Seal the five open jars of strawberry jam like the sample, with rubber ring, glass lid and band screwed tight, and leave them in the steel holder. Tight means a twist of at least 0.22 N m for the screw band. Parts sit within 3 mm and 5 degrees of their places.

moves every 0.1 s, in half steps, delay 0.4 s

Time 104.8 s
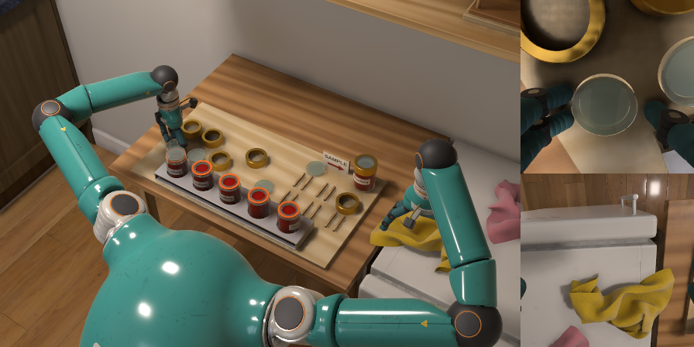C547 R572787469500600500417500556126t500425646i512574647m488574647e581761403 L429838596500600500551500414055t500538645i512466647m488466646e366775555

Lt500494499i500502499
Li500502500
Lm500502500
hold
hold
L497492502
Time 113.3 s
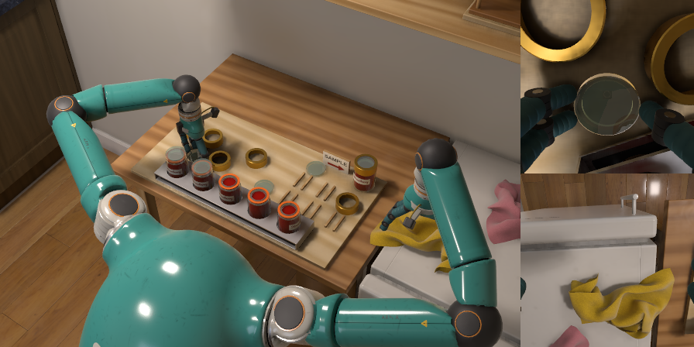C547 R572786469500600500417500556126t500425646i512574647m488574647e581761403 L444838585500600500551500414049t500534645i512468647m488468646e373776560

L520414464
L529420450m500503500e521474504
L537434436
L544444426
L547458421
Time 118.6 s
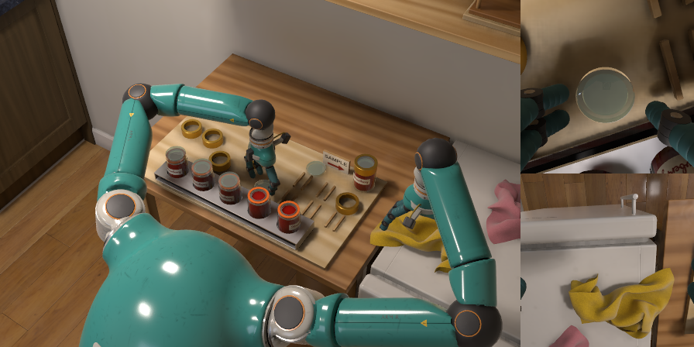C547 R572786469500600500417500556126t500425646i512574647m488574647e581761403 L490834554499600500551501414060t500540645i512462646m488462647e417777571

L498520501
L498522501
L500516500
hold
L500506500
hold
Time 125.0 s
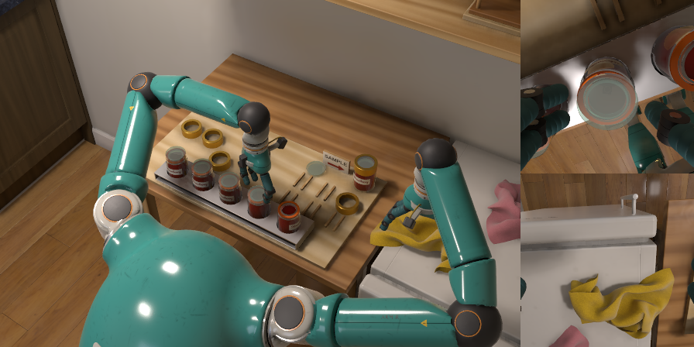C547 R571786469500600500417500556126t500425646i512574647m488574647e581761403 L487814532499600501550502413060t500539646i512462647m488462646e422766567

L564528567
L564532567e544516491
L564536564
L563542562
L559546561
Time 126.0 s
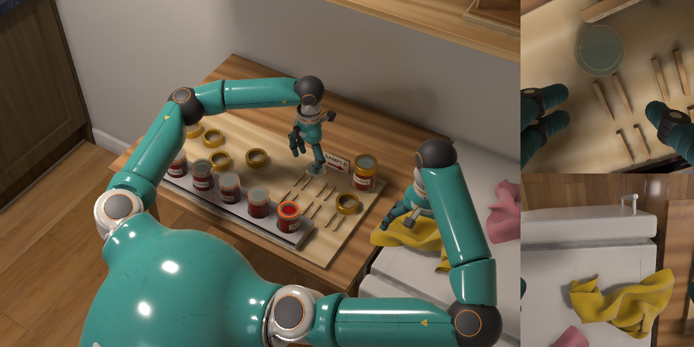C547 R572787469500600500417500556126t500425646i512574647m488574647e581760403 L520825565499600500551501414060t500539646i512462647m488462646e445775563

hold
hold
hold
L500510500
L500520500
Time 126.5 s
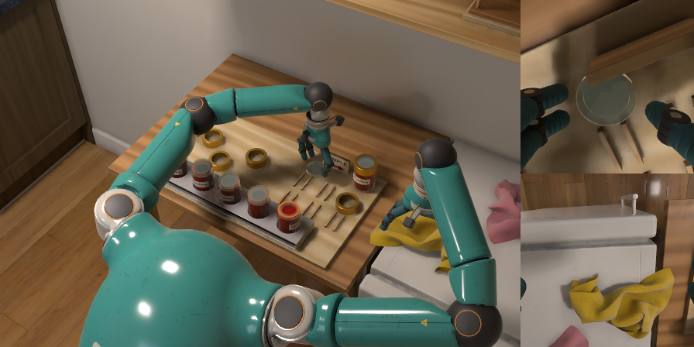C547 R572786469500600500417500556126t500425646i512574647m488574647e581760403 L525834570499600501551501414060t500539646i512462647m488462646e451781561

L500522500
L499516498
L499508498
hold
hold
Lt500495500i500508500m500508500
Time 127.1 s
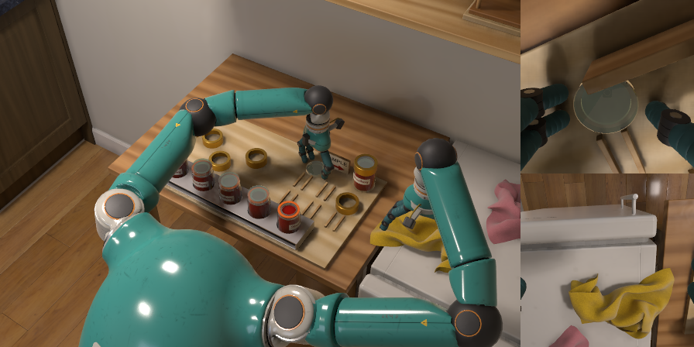C547 R572786469500600500417500556126t500425646i512574647m488574647e581760403 L525837570499600501551501414060t500539646i512462647m488462646e451782561

Li500511500m500510500
Lm500505500
Lt500495500i500505500m500505500
Lt500495500i500504500
Lt500495500
Lt500499500i500501500m500501500
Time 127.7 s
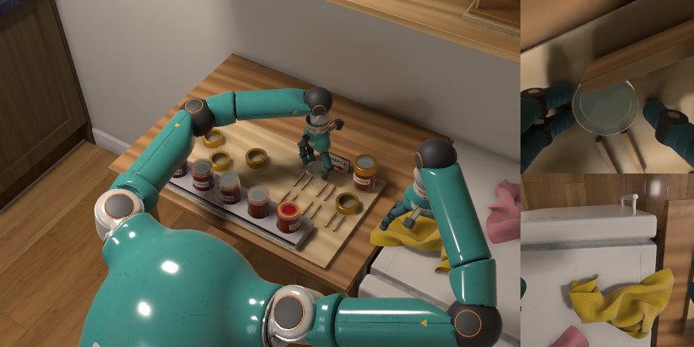C547 R571786469500600500417500556126t500425646i512574647m488574647e581760403 L525837570500600501551501414052t500537646i512467647m488468646e451782562

Lt500496499i500504499m500503499
hold
Lt500495499
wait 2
L498494501
L498480497
L491456479m500502500
L484438457t500496500
L477436434
L471442419
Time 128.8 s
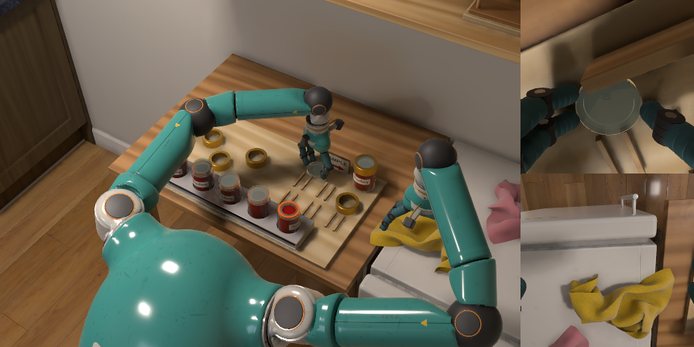C547 R572787469500600500417500556126t500425646i512574647m488574647e581760403 L525837570499600501551501414048t500535645i512470646m488470646e451782562

L468452419t500499500i500505500m500502500
L478470449t500498500i500503500m500503500
Lt500500501i500499501m500500501
Lt500499501
L500500500500500500500t500499500
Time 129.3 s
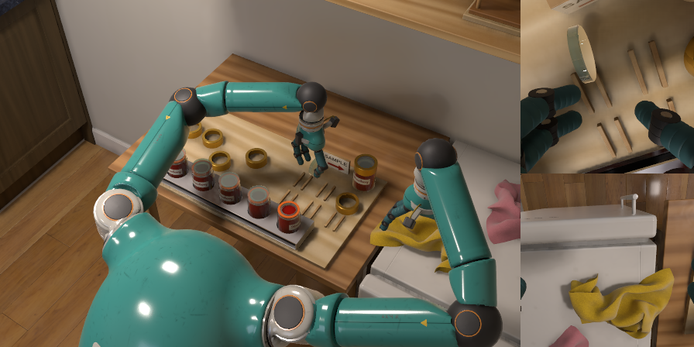C547 R572786469500600500417499556126t500425646i512574647m488574647e581760403 L520821555500600502550502414042t500531645i512472646m488472646e446774562

Lm500499500
L504500505500498500500t500504500i500496500m500495500
L519502518500490500500t500511500i500490500m500489500
L536502530500482503500t500510500
L546504540500476503500
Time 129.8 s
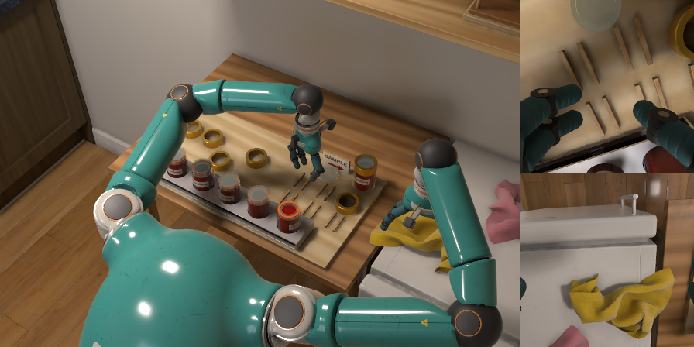C547 R572786469500600500417500556126t500425646i512574647m488574647e581760403 L518819550499600502551502414040t500529646i512472647m488473647e445772563

L551506544500472500500
L549510543502474499500
L541514537502478499500i500499500
L527520525502484499500
L514522512502490499500
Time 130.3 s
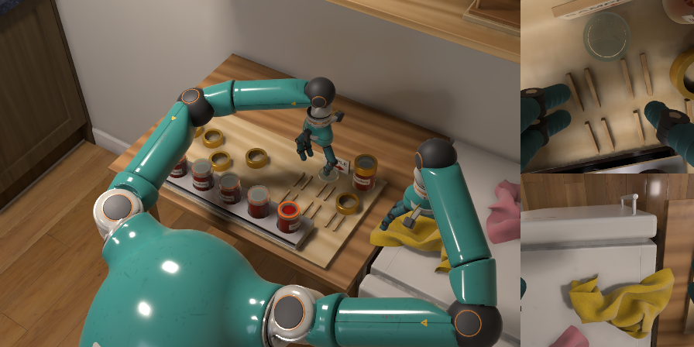C547 R572786469500600500417500556126t500425646i512574647m488574647e581760403 L526819557498600501563502422059t500539646i512463647m488462647e451773560

L504514505
hold
L500500500
hold
L500510500
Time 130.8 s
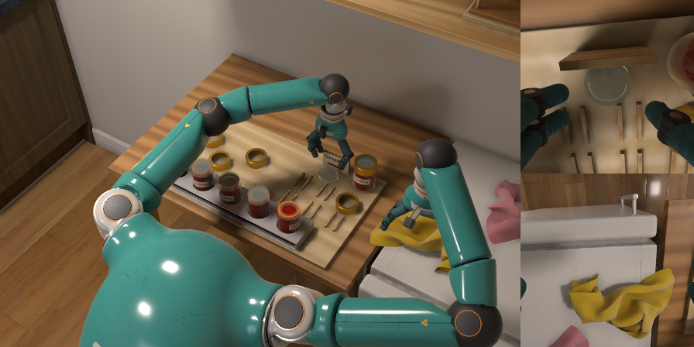C547 R572786469500600500417500556126t500425646i512574647m488574647e581760403 L534824564498600501574502433060t500539646i512462647m488462647e461775554

L500546497
L500576497
L500564497
L500534500
L500518500
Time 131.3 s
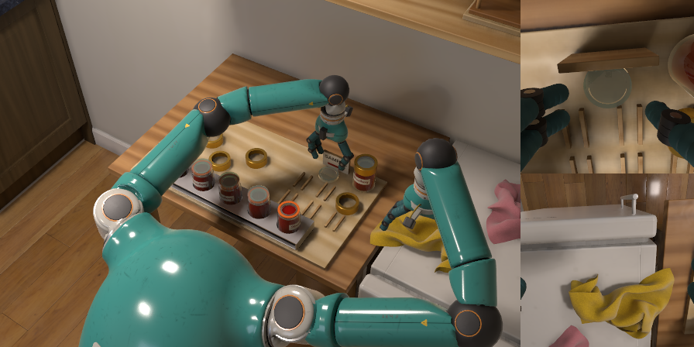C547 R572786469500600500417500556126t500425646i512574647m488574647e581760403 L534826564499600501574502433060t500539646i512462647m488462647e460776554

L500510500
L500508500
hold
Lt500501500
hold
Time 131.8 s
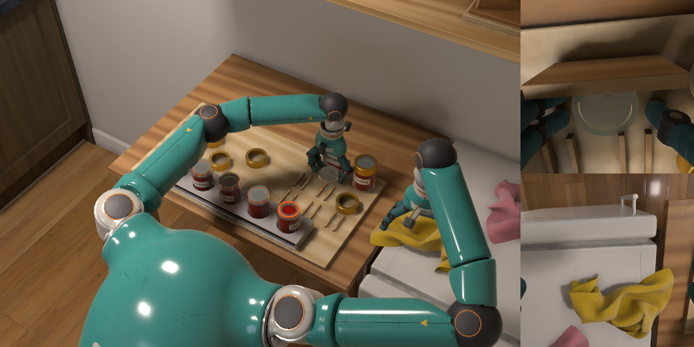C547 R571786469500600500417500556126t500425646i512574647m488574647e581760403 L534837564499600501574502433060t500539645i512462647m488462647e460783556

Lt500495500i500505500m500505500
Lt500491500i500510500m500510500
Lt500497500i500502500m500502500
Lt500495499i500503499m500504499
Lt500495499i500503499m500503499
L498508501
Lm500503500
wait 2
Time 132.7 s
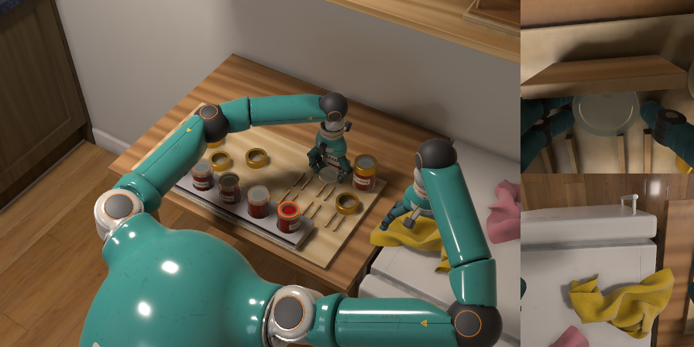C547 R571786469500600500417500556126t500425646i512574647m488574647e581760403 L534837564499600501574501433052t500535645i512466646m488466646e460783556

hold
hold
hold
hold
L498506501
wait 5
L498504501
hold
hold
L498500501
L498494501
L498488501
L500482500t500497500i500502500m500502500
L500478500
L499474498
L496468495
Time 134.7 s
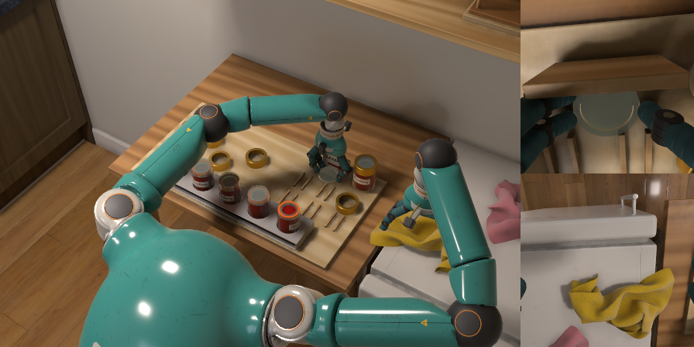C547 R572786469500600500417500556126t500425646i512574647m488574647e581760403 L534837564499600501574502433048t500533645i512468646m488468646e460782556

L497464492
L493458488
L489458486
L493472490
hold
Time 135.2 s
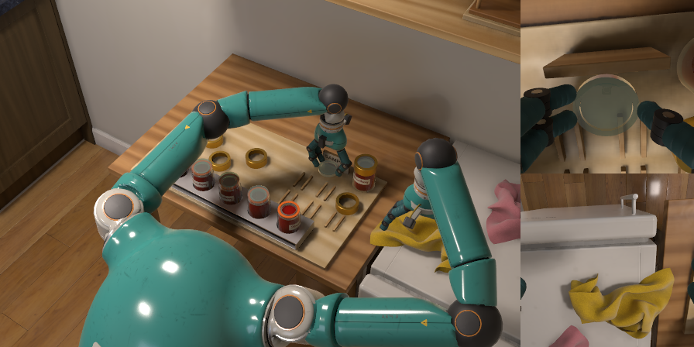C547 R572786469500600500417500556126t500425646i512574647m488574647e581760403 L533830563499600501574502433047t500533645i512468646m488468646e459779556

hold
Li500503500m500503500
R498500501t500504500i500496500m500496500 L500500500
R495500506499502506500t500512500i500488500m500488500 L497496500498498497500
R491500515497506510500 L494492499495498494500
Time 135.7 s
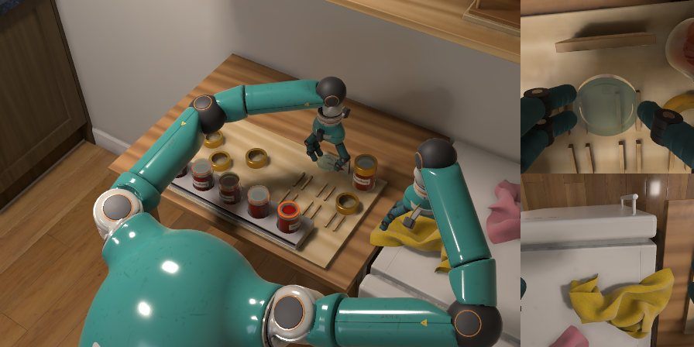C547 R572786469500600500417500556126t500425646i512574647m488574647e581760403 L532823561499600501574502433047t500533645i512468646m488468646e458775556

R484502525497510515500t500510499i500490499m500490499 L490490497491498489500
R479502531496514521500t500507499i500489499m500489499 L488486494489498486500
R475502537494516525500t500506500i500489500m500489500 L485482497488498484500
R473502541494518528500t500506500i500488500m500488500 L484480495487498480500
R472504542494518528500t500506500i500487500m500487500 L482482496485496481500
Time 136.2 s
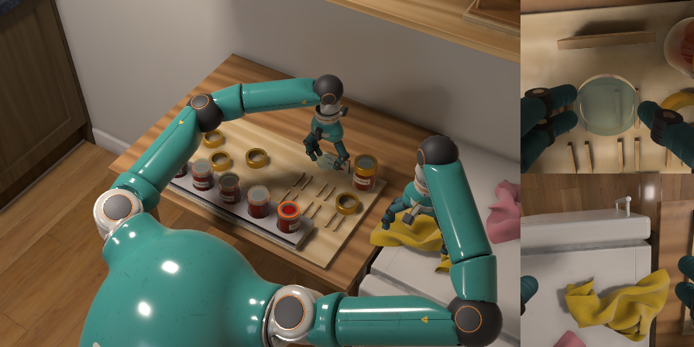C547 R570786471495600499419496558109t500436646i512562647m488562647e581760404 L531822561502600499575498434047t500533645i512469646m488469647e456775557

R473504541494518528500t500507500i500489500m500489500 L482480496485496481500
R473502541495518529500t500508500i500495500m500495500 L484480495485498481500
R473502541495518529500t500509500i500497500m500497500 L482482493485498481500
R473504541494516528500t500509500i500498500m500498500 L482482493485498481500
R472504542494516528500t500501500i500495500m500495500e501498527 L484480495485496481500
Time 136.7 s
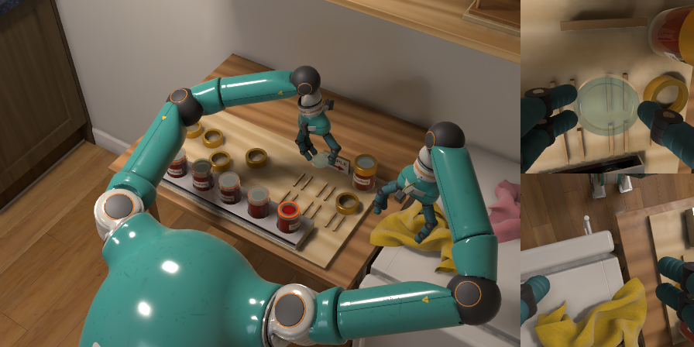C547 R562787481470595496432482571082t500446645i512545646m488545646e582758414 L527817559519597487575478437047t500533645i512469646m488469647e444776564

R470504540494518528500t500511499i500487499m500487499e500498523 L484482495485496481500
R472504539495518529500t500502500i500498500m500498500 L482482493487498480500
R472504539495518529500t500502500i500503500m500503500 L482480493487498480500e452510509
R472504539494518528500 L484482495485498481500e448512507
R472504539494518528500 L484482495484498479500
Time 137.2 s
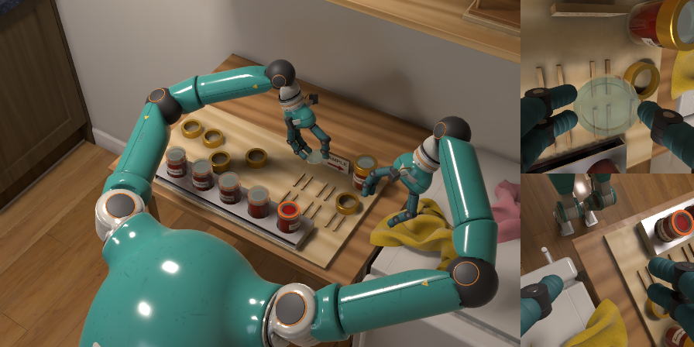C547 R554787493446584497451471582066t500455646i512539646m488539646e583758422 L523812557537590476570456444047t500533645i512469646m488469647e430780569

R473506541494518528500 L484484495485498481500
R470504540494518528500 L484480495485498481500
R470504540495518529500e513540517 L482482493485496481500
R469504539495518529500e521566517 L482484493485496481500
R472506539495518529500e519572515 L484484495485498481500
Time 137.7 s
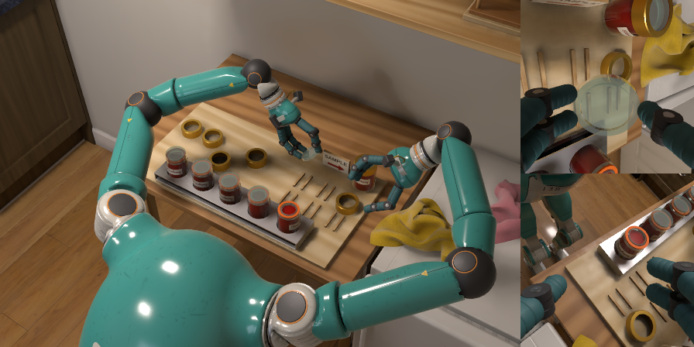C547 R546788503425567503474467591063t500459645i512539646m488539646e584760428 L519806555553577466561437452047t500533645i512468646m488469647e417784572

R472504539495518529500e515568516 L484482495487498480500
R469504539495518529500e512566516 L484482492487498480500
R469504539495518529500e508566514 L484482492485498481500e480514497
R471504538494518528500e505562514 L485484494485498481500
R472504539492518529500e503558513 L484484495487496480500
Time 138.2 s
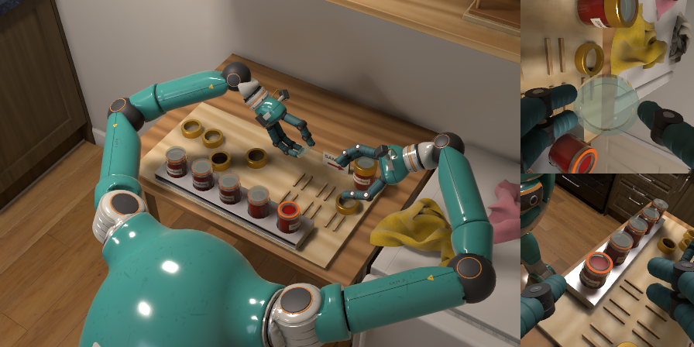C547 R537789515412545513498469595063t500459645i512539646m488539646e587772433 L514801554567561458550421464047t500533645i512468646m488469647e405789572

R469506539493518530500e500558513 L482484493485496481500
R469504539495518529500e499556511 L482482493485498481500
R469506539494518528500e497554512 L484484492487498480500
R468506540494518528500e494556512 L485486494487498480500
R469502539495518529500e491554512 L485482494487498480500
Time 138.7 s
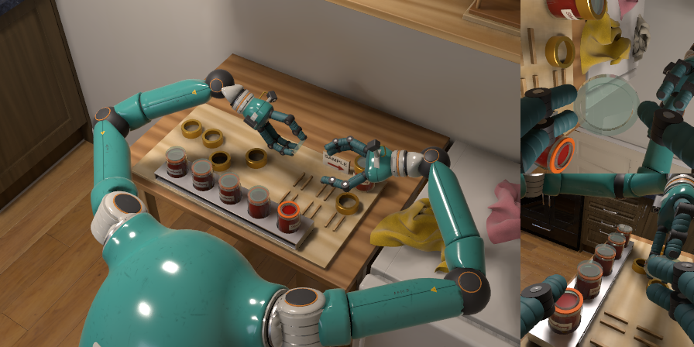C547 R529789526406522526522478595064t500459645i512539646m488539646e589789437 L510796552578542454535409476047t500533645i512468646m488469647e395795570

R472504536495516526500e490552513 L487486493487498483500
R476506531495514524500e488552514 L488488494488498484500
R481502525496512518500e490544510 L491488495490498487500
R485502517497508512500e492532506 L494492495494500492500
R492500509498504507500e495518504 L496496498496500495500
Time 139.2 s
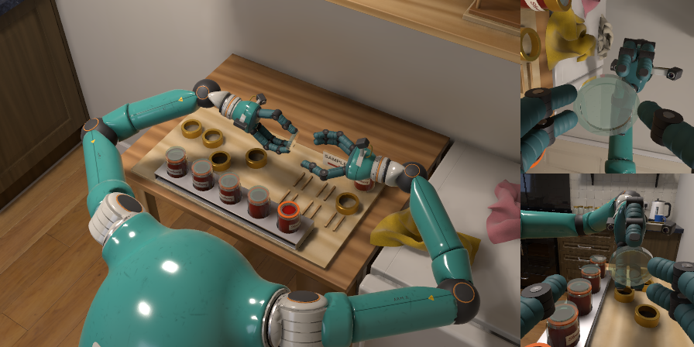C547 R520790537409499541541492591064t500459645i512539646m488539646e588804441 L506791550585521452518402488047t500533645i512468646m488469647e386801568

R498498501500502503500
R500502500
hold
hold
hold
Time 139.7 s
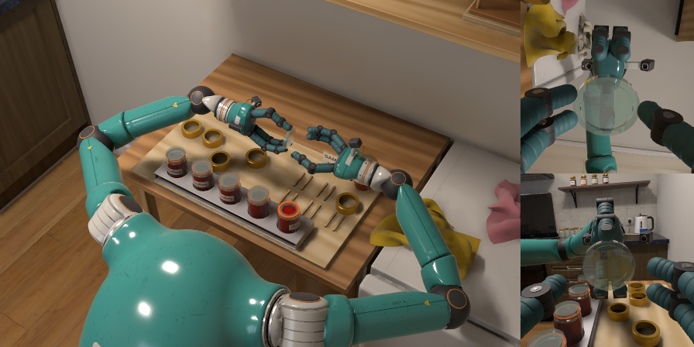C547 R516790542413490548548500587064t500459645i512539646m488539646e586813444 L504788549587510452509401495047t500533645i512468646m488469647e383806566

R486498508
R474496515500498500500e488514527
R471496518500496500500e483524533
R474498515e485522529
R480498513502498499500e487516523
R486498508e491510517
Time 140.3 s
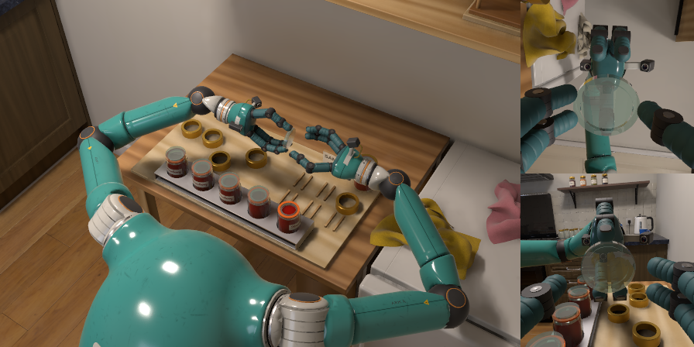C547 R514790543413489548548500588064t500459645i512539646m488539646e585814445 L504788549587510452509401495047t500533645i512468646m488469647e383807566

R489498506e493508510
R492500503e493510508
hold
hold
hold
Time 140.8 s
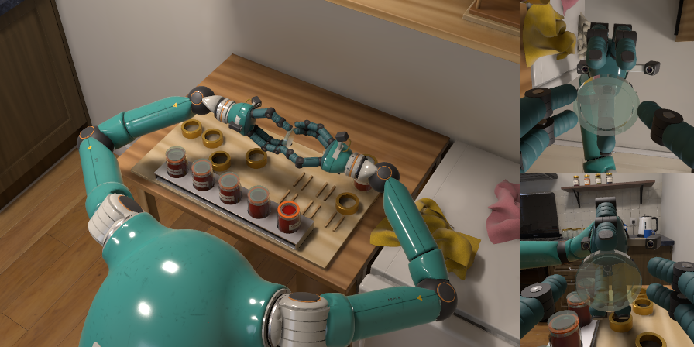C547 R509789546412490546546499589064t500459645i512539646m488539646e581819452 L504788549587510452509401495047t500533645i512468646m488469647e383807566

Rt500508500i500492500m500492500
R500502500t500501500i500499500m500499500e495508504
Rt500505500i500496500m500496500e495510504
Rt500505500i500495500m500495500
Rt500505500i500495500m500495500
R500498500t500505500i500495500m500495500
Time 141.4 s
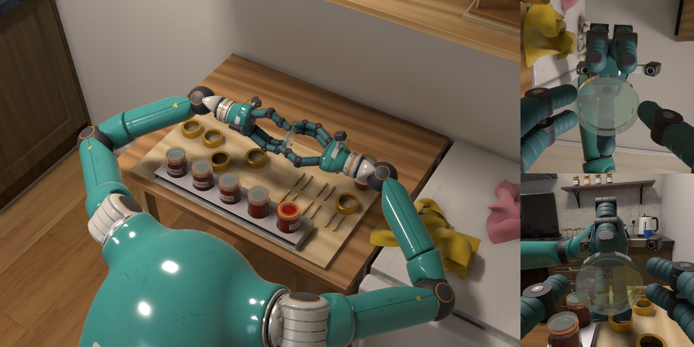C547 R508789547412490546546499589057t500462646i512537646m488536646e581820453 L504788549587510452509401495047t500533645i512468646m488469647e383807566

Rt500501500i500495500m500500501
Rt500503500i500498500m500498500
Rt500506499i500497499m500496499
hold
Rt500506499i500496499m500495499
hold
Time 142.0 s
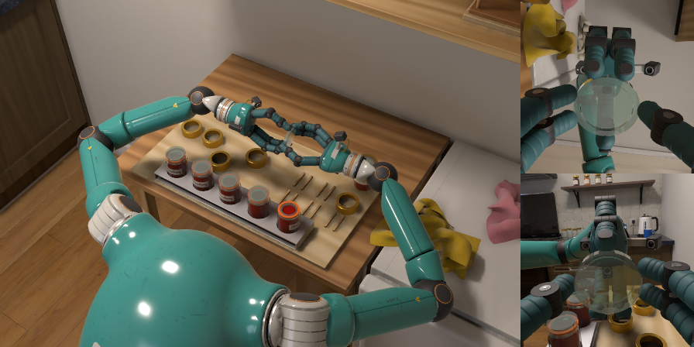C547 R508789547412490546546499589049t500466646i512532647m488533647e580821453 L504788549587510452509401495047t500533645i512468646m488469647e383807566

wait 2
Lt500498500i500501500m500501500
Lt500499500i500501500m500500501
Lt500502500i500498500m500498500
Lt500503500i500497500m500497500
Lt500504500i500496500m500496500
Lt500508500i500492500m500492500
hold
Li500494500
Li500497500
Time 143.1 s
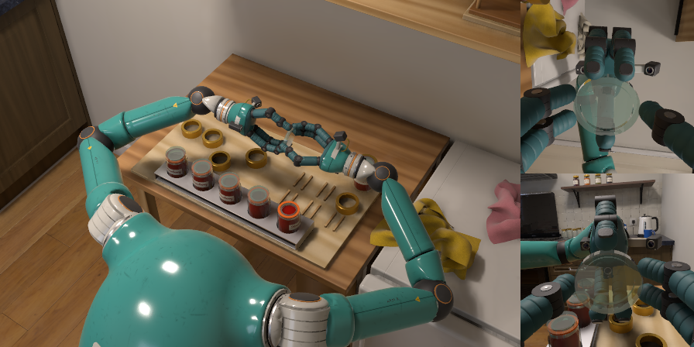C547 R508789547412490546546499589048t500467646i512532646m488532647e580821453 L504788549587510452509401495050t500535645i512467647m488467647e383807566

hold
L497500502m500499500
L491498505
L482498509
R503500498e496508501 L474498515
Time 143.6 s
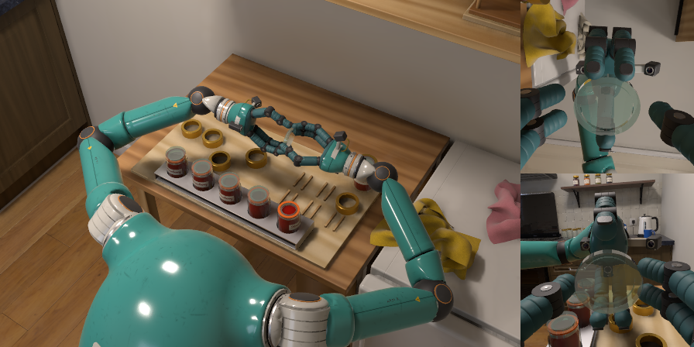C547 R508789547412490546546499589048t500467646i512532646m488532647e580821453 L504788549587510452509401495066t500542645i512459647m488460647e383807566

R505502496498500497500e497506500 L475498517502502503500
R504504495495500494500e503494498 L484502512508504507500
R500504490493500488500e512476493 L490506513511504511500
R497506487488500481500 L489510516515506516500
R496508485485502477500 L486510518517508519500
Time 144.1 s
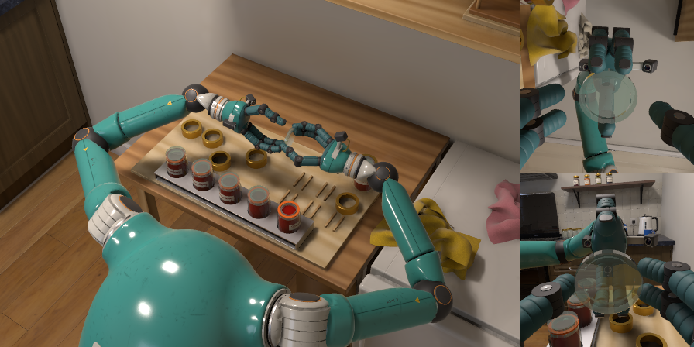C547 R509789546412490546546499589048t500467646i512532646m488532647e580822453 L500788551587511452509401495066t500542645i512459647m488459647e380807565

R497508482485502474500 L486510518517508519500
R498508481484502472500 L486510518519508518500
R497508480482500471500 L488512517519508518500
R495506481482500471500 L488512517519506518500
R495506481484502472500 L488510517517506519500
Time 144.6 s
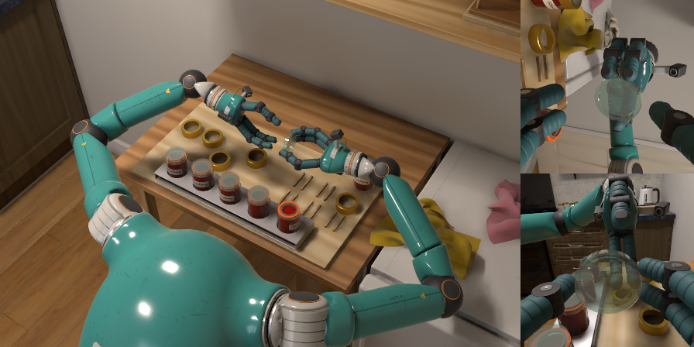C547 R508792543412509547547501588048t500467646i512532646m488532647e583814451 L496790555581528449522404482066t500542645i512459647m488459647e380801565

R495506481482502471500 L486510518517508519500
R495506481482502471500 L487510515517508519500
R497504482484502472500 L488512517519508518500
R497506482484502472500 L488512517519506518500
R495508481482502471500 L489510516516506518500
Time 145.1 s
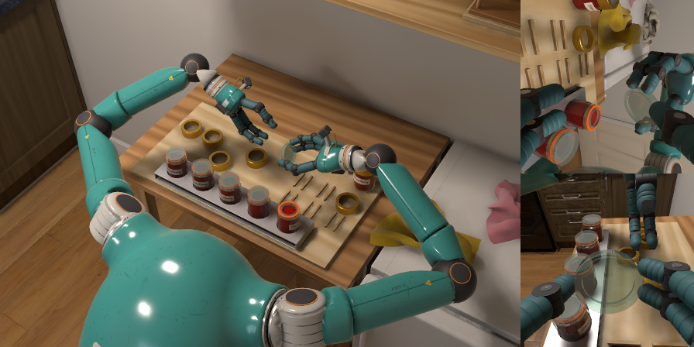C547 R508794538419538544549502587048t500467646i512532646m488532647e587796449 L492794560571550451536414464066t500542645i512459647m488459647e384794567

R494508482482500471500e487448520 L488510517517508519500
R494508482481500472500 L488512517519508518500
R497508482484502472500 L487512515519508518500
R494510482484502472500 L487512515517508519500
R494514482482502471500 L489512516517506519500
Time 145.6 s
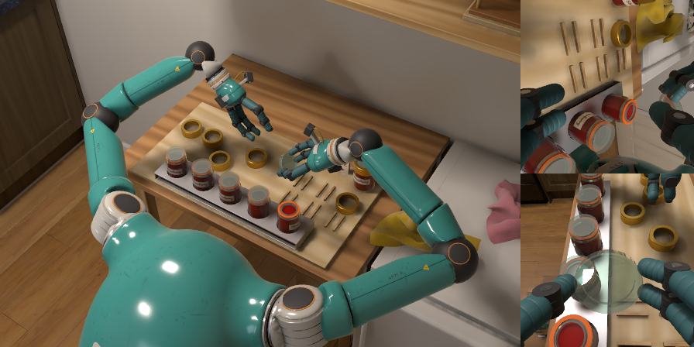C547 R507797533434565538551502586048t500467646i512532646m488532647e585782452 L489798565557569456546428448066t500542645i512459647m488459647e389789569

R494516482482502471500 L489512516519506518500
R494516482482502471500 L488510517519508518500
R494518482482502471500 L487512515517508519500
R495520484484502472500 L487512515517508519500
R494524482482502473500 L489512516519508518500
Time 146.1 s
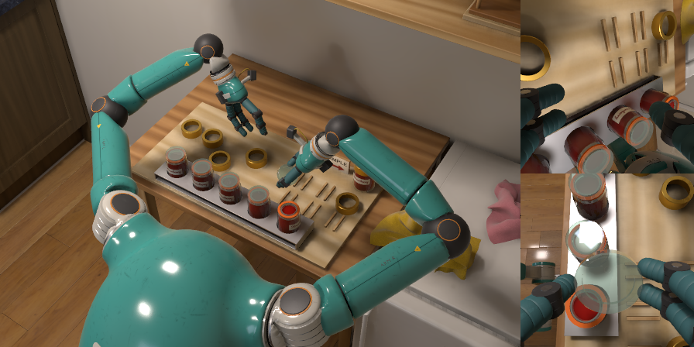C547 R506801528455585526553502585048t500467646i512532646m488532647e581771458 L485801570541585466553447434066t500542645i512459647m488459647e395785570

R494524482482502473500 L489512516519506518500
R495524484484500472500 L488514514517506519500
R493524485485500474500e464474532 L488514514517508519500e512480499
R495522486489502479500e471480525 L488512514519508518500e508472497
R497516490491502485500 L487510515519508518500e504472495
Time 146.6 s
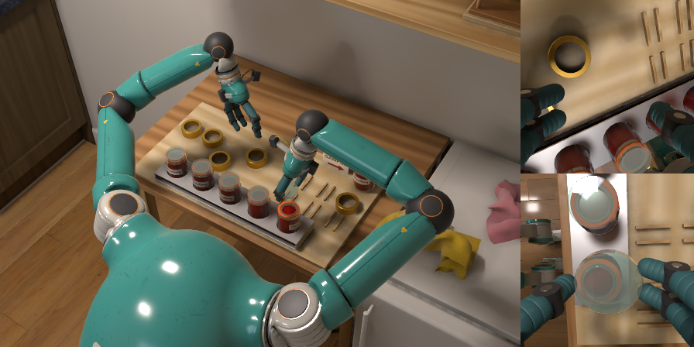C547 R505807522479597512555501583048t500467646i512532646m488532647e574764467 L481805574523595479555469422066t500542645i512459647m488459647e401782571

R500516493493500490500 L490512513515506516500e508478497
R499522498 L493510510513506513500e508480497
R499522498 L495508509510504510500e506488498
R499510498 Le502496499
hold
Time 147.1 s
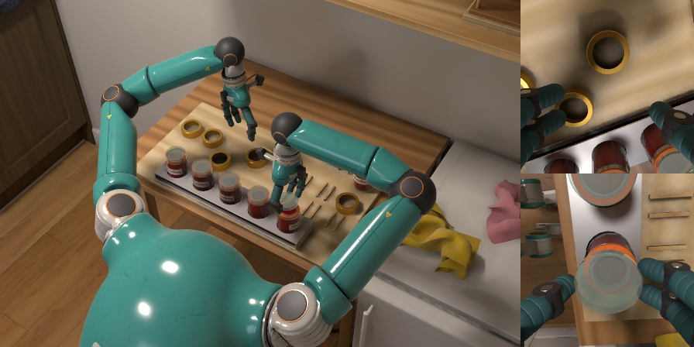C547 R505812519499600501556500583048t500467646i512532646m488532647e566759475 L477808579505600495553493415066t500542645i512459647m488459647e404776570

hold
hold
hold
R501500502
R504502502
